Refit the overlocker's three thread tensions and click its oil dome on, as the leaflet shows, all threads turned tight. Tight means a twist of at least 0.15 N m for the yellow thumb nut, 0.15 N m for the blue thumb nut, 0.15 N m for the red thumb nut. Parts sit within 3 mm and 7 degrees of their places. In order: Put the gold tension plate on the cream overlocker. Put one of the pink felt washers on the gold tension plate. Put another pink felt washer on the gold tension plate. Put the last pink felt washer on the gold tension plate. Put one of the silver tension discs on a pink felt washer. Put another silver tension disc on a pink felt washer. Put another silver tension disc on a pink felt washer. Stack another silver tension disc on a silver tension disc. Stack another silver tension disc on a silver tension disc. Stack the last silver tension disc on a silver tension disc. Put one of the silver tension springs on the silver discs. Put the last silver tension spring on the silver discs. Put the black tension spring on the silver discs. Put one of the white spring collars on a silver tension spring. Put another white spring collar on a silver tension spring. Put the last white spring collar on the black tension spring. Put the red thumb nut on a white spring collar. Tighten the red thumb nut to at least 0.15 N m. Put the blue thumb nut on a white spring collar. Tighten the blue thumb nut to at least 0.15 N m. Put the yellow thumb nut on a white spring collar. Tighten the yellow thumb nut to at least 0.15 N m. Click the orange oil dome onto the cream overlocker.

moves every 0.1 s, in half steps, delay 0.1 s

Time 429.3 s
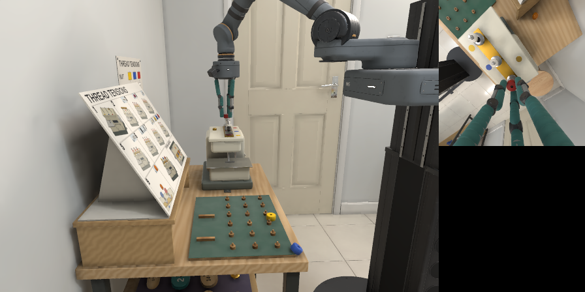C515 R506542524500600500400500510024e540429495

R502498501500610500500
R502498501500612500500
R502498501500612500500
R502498501500612500500
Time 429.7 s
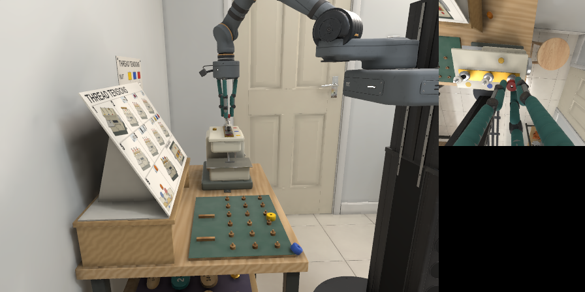C515 R506542524501600500440501580024e540431494

R502498501502610501500
R502498501502610501500
R502498501500610500500
R503498502500612500500
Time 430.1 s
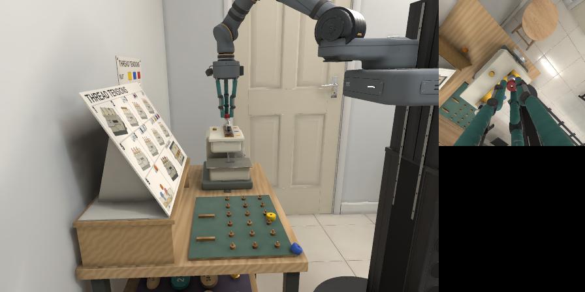C515 R506542524501600500519500598024e541433492

R502498501502604501500
R502498501502566501500
R502498501500524500500
hold
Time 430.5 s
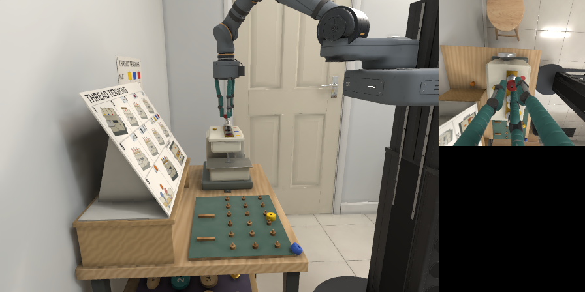C515 R506542524500600500571500570024e541434491

hold
R502498501500452500510
R502498501500406500508
R502498501500388500500
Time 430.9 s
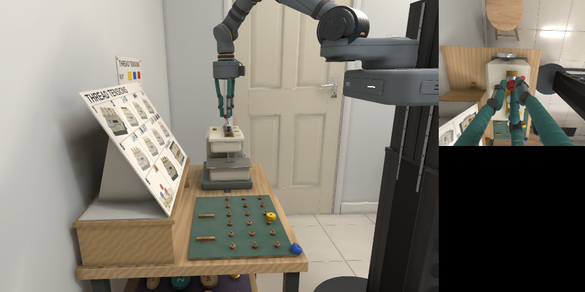C515 R506542524500600500554500584026e541433492

R500500500500388500500
R498500499500388500500
R498500499500388500500
R500500500500388500500
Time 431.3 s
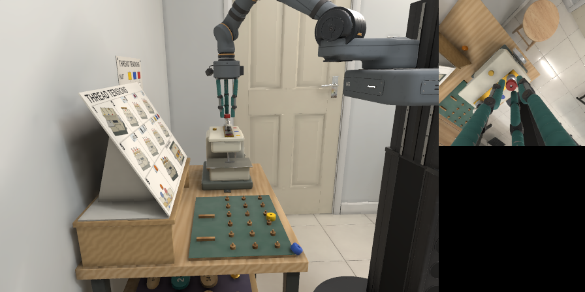C515 R506542525500600500473500596032e540431493

R500500500500390500500
R500500500500390500500
R500500500500390500500
R500500500500390500500
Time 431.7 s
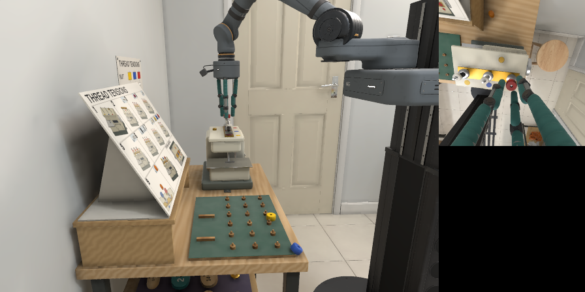C515 R506542525500600500411500545032e540429495

R500500500500388500500
R500500500498388499500
R500500500498390499500
R500500500500390500500
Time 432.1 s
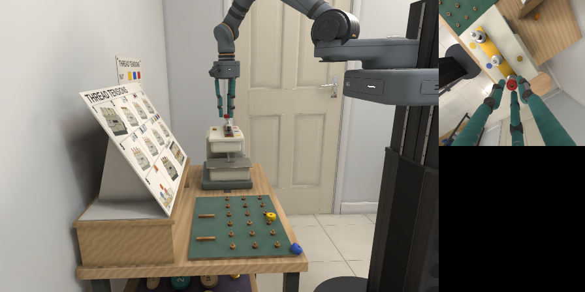C515 R506542525500600500407500464032e540428497

R500500500500390500500
R500500500500388500500
R500500500500388500500
R500500500500390500500
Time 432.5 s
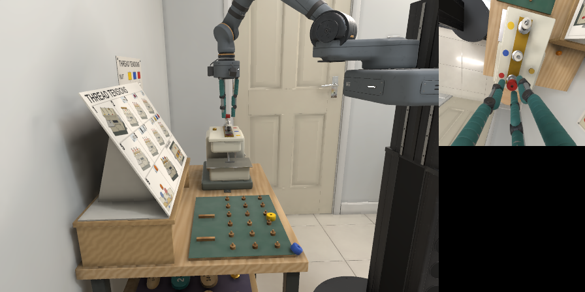C515 R506542525500600500464500407032e540426499

R500500500498388499500
R500500500499390497500
R500500500500390500500
R500500500500390500500
